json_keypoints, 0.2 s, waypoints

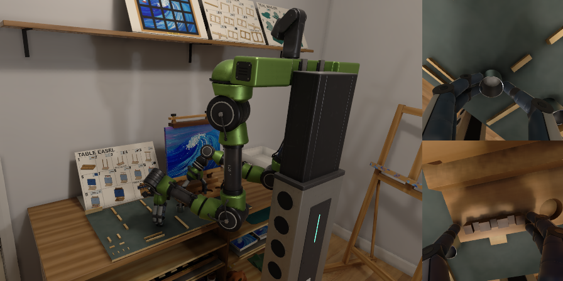R 488 65 63, 7 -2 -100, -10 -99 1, 114, tips 0 -66 145, 12 65 146, -12 65 147. L 392 307 45, 0 0 -100, 68 -73 0, 32, tips 0 24 145, 12 -25 147, -12 -25 147. Base. Camera -618 842 773, 75 -59 -29, -60 -79 6
{"right": {"points": [480.1, 67.0, 183.1, 495.0, 131.2, 62.5, 481.1, -2.1, 64.3], "thumb": [0.0, -66.2, 145.5], "index": [11.5, 65.1, 146.4], "middle": [-11.5, 65.0, 146.6]}, "left": {"points": [392.3, 306.7, 165.2, 410.0, 287.9, 45.2, 374.4, 325.8, 45.2], "thumb": [0.0, 24.3, 145.1], "index": [11.5, -24.7, 146.5], "middle": [-11.5, -24.9, 146.6]}, "base": [0.0, 0.0, 0.000]}

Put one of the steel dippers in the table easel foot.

{"right": {"points": [473.4, 64.6, 218.3, 488.7, 128.8, 97.7, 474.7, -4.8, 99.6], "thumb": [0.0, -66.5, 145.4], "index": [11.5, 65.1, 146.2], "middle": [-11.5, 65.4, 146.6]}, "left": {"points": [391.5, 306.0, 165.8, 404.9, 293.1, 45.8, 379.6, 320.0, 45.8], "thumb": [0.0, 14.3, 142.0], "index": [11.5, -15.7, 144.5], "middle": [-11.5, -15.9, 144.6]}, "base": [-0.6, -0.1, 0.000]}
